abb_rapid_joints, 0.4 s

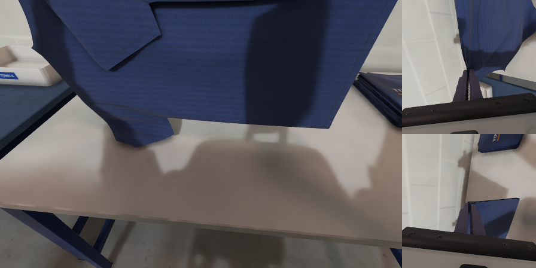R joints 148 45 -99 87 -85 86 -48, 539 -260 433, 78 0 -63, -63 0 -78, 7. L joints -14 129 53 81 109 -76 -67, 539 372 433, 78 0 -63, -63 0 -78, 4. Torso joints 198. Base. Head 6 42. Camera 153 9 373, 74 8 -67, 10 -99 0
T_ROB_R: MoveAbsJ [148.3,44.5,-98.7,86.6,-84.8,86.5,-48.4], vmax, fine, tool0;
T_ROB_R: g_MoveTo 6.9;
T_ROB_L: MoveAbsJ [-13.9,129.5,52.8,81.3,108.5,-75.7,-66.7], vmax, fine, tool0;
T_ROB_L: g_MoveTo 4.4;
Set_torso [197.6];
Set_base [0.0,0.0,0.0];
Set_head [6.0,41.9];

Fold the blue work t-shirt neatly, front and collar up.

T_ROB_R: MoveAbsJ [143.1,44.3,-100.1,86.6,-87.9,81.5,-48.1], vmax, fine, tool0;
T_ROB_R: g_MoveTo 7.7;
T_ROB_L: MoveAbsJ [-19.0,129.7,51.3,81.7,106.8,-69.7,-66.0], vmax, fine, tool0;
T_ROB_L: g_MoveTo 1.5;
